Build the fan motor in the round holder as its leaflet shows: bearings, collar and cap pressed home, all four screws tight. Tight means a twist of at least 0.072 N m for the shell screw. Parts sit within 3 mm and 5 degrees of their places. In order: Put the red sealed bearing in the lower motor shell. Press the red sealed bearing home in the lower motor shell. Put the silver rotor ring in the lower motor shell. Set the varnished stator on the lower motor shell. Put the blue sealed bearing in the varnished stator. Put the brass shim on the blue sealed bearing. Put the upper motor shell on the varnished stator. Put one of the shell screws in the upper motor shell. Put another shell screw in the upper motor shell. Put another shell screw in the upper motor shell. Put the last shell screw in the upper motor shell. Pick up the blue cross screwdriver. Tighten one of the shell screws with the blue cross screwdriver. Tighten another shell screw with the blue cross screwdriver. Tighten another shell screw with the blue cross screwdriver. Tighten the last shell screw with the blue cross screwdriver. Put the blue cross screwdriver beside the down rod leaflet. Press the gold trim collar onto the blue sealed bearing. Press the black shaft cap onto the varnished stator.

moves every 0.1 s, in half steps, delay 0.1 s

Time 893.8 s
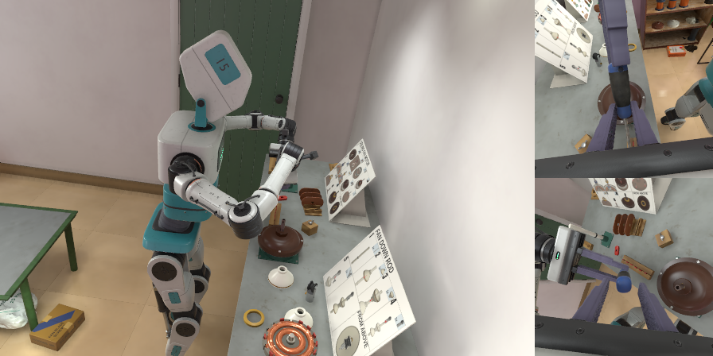C530 R536687578502574567518566427056e501663471 L536704592499571430400500502027e504679703

R500488491
Re498492499
hold
hold
hold
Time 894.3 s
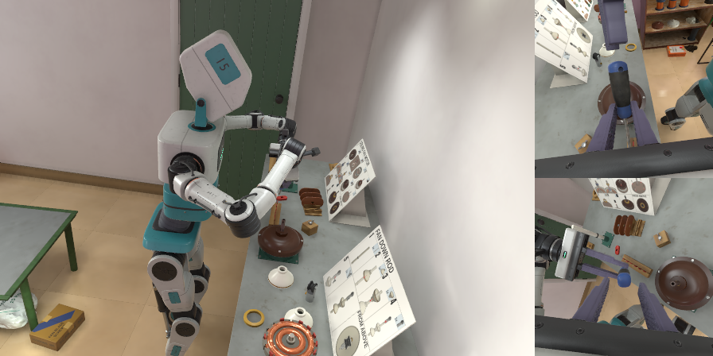C530 R536683575502574567518566427056e500661470 L536704592499571430400500502027e504679703

L501500503500498500500
L507506514502492501500e490488511
L518514537505482503500e475484526
R500500500 L530522563510472502500e461484537
L542528590514458504500e449476542
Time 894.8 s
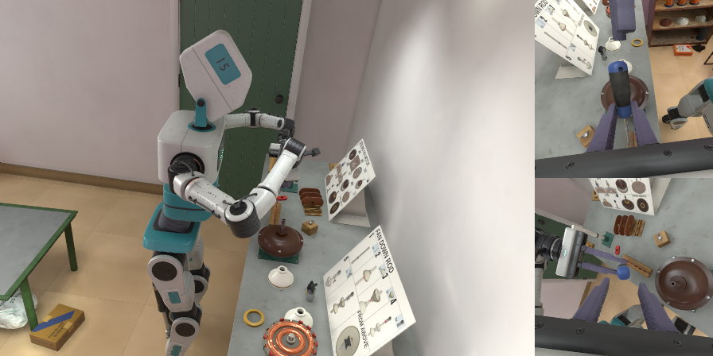C530 R536683575502574567518566427056e500661470 L539706598505573432400499492027e501677706

L547532617517444510500e439470546
L546532643520432514500e426462549
L540530665520422518500e418464548
L527526674517418521500e420474538
Re500500500 L513522665514420522500e427480528
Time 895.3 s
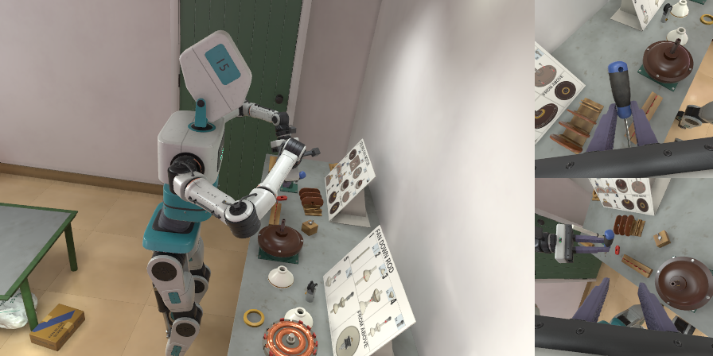C530 R536683575502574567518566427056e500661469 L551715635530585456424493435027e483669719

L501516644510428520500e441488518
L494512612508442517500e455494512
L491508575503460512500e473496505
L495504535502480505500e486496502
L498502510
